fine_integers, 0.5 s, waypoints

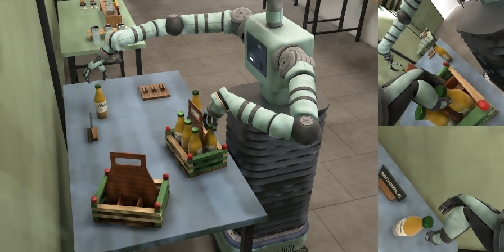R 719 -295 195, -1 -16 -99, 100 -1 -1, 54, tips 13 7 104, 18 73 105, 3 73 105. L 350 190 163, 1 -1 -100, -15 99 -2, 17, tips 13 -25 104, 18 -55 105, 3 -53 104. Base. Camera 802 1418 1019, -24 -81 -54, -96 29 -1
71936,-29479,19498,21561,21259,-1792,5354,1297,656,10410,1777,7270,10515,321,7271,10461,35048,19002,16283,-2305,31211,-238,1654,1316,-2484,10396,1794,-5453,10492,336,-5343,10416,0,0,0

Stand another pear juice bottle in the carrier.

71944,-29390,19470,21526,21321,-1753,5362,1302,694,10407,1774,7289,10514,325,7223,10463,35048,19002,15883,-2499,31209,-270,2309,1297,-2184,10416,1803,-5745,10506,316,-5605,10435,-2,-2,0
